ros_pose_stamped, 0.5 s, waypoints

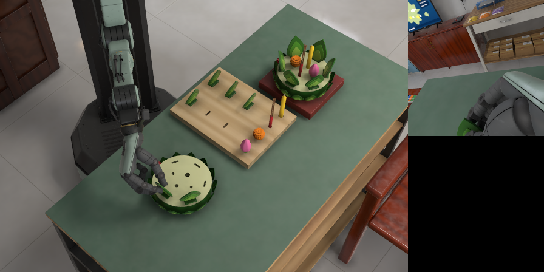R 737 0 114, 57 57 -59, 52 -81 -28, 2, tips 20 43 148, 30 64 150, 8 65 149, -14 51 68. Base. Camera 1549 -83 1480, -56 15 -81, 27 96 -1
pose: {position: {x: 0.7372, y: -0.0004, z: 0.1140}, orientation: {x: -0.872, y: -0.193, z: -0.379, w: 0.242}}
gripper: {position: 0.0020}
thumb: {thumb_x: 0.0199, thumb_y: 0.0433, thumb_z: 0.1478}
index: {index_x: 0.0304, index_y: 0.0639, index_z: 0.1498}
middle: {middle_x: 0.0078, middle_y: 0.0649, middle_z: 0.1493}
ring: {ring_x: -0.0136, ring_y: 0.0507, ring_z: 0.0677}
base: {forward: 0.0000, left: 0.0000, turn_left: 0.000}

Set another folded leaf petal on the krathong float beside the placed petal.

pose: {position: {x: 0.7373, y: -0.0003, z: 0.1086}, orientation: {x: -0.872, y: -0.193, z: -0.380, w: 0.242}}
gripper: {position: 0.0000}
thumb: {thumb_x: 0.0209, thumb_y: 0.0593, thumb_z: 0.1428}
index: {index_x: 0.0286, index_y: 0.0549, index_z: 0.1466}
middle: {middle_x: 0.0073, middle_y: 0.0576, middle_z: 0.1460}
ring: {ring_x: -0.0136, ring_y: 0.0507, ring_z: 0.0676}
base: {forward: 0.0004, left: 0.0000, turn_left: 0.000}
